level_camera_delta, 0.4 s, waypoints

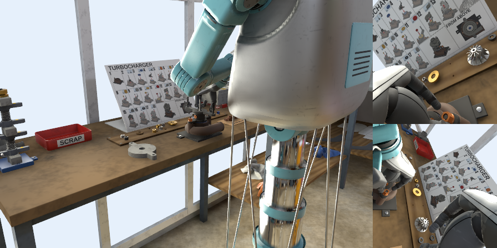R 191 204 1320, 0 100 0, -100 0 3, 11, tips 15 29 124, 15 65 125, 6 44 75. L 77 320 1196, 0 100 0, 89 0 -45, 13, tips 14 -26 125, 15 -64 126, 6 -44 74. Base. Camera 406, 0 30 95, 100 0 0

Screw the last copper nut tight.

R500500500500500500501t500501500i500499500m500500499 L487500508500500500493t502493498i500501500m500500500 B500500500
